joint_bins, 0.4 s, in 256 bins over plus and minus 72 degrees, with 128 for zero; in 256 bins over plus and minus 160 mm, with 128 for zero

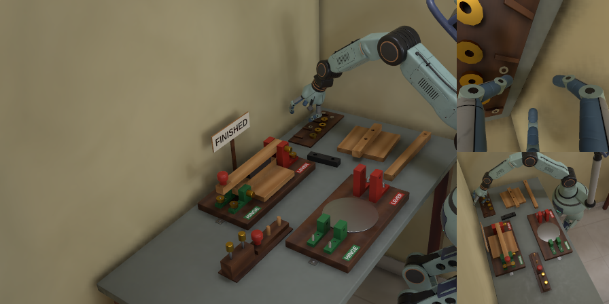R joints 30 37 79 19 24 -20, 610 -342 70, 48 -21 -85, 78 -34 52, 75, tips 0 -46 147, 39 23 147, -39 23 147. Torso joints 181. Base. Camera 45 1612 1150, 36 -77 -52, -92 -37 -9

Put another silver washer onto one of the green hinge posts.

128 129 129 129 126 127 134 128 128 128 128 128 128 128 128 128 128 128 128 128
